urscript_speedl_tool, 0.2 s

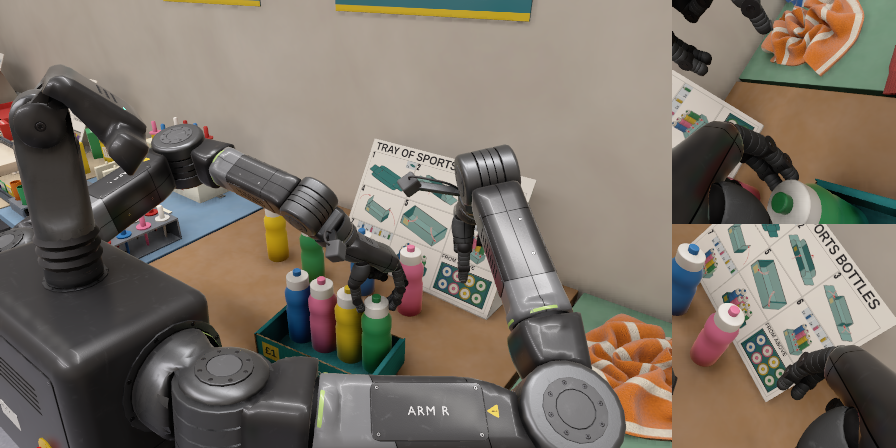R 191 467 725, 0 100 -1, 21 1 98, 73, tips 15 3 124, 24 91 126, 6 91 125, -10 40 66, -21 39 60. L 49 551 727, 0 100 -1, -98 0 -21, 38, tips 15 -18 125, 25 -70 126, 7 -70 126, -10 -43 56, -22 -42 51. Base. Camera 699, -2 48 88, 100 4 0

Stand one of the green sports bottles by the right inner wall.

speedl(in_tool([0.111, 0.185, 0.051, -0.02, 0.01, -0.48]), a=5) # right
rq_move(62) # right
set_thumb([0.000, 0.000, 0.000]) # right
set_index([0.000, 0.000, 0.000]) # right
set_middle([0.000, 0.000, 0.000]) # right
set_ring([0.000, 0.000, 0.000]) # right
set_little([0.000, 0.000, 0.000]) # right
speedl(in_tool([-0.003, -0.004, -0.006, 0.00, 0.00, 0.00]), a=5) # left
rq_move(148) # left
set_thumb([0.000, 0.005, 0.000]) # left
set_index([0.001, -0.006, -0.001]) # left
set_middle([0.000, -0.006, 0.000]) # left
set_ring([0.000, 0.000, 0.000]) # left
set_little([0.000, 0.000, 0.000]) # left
set_base([0.000, 0.000, 0.00])
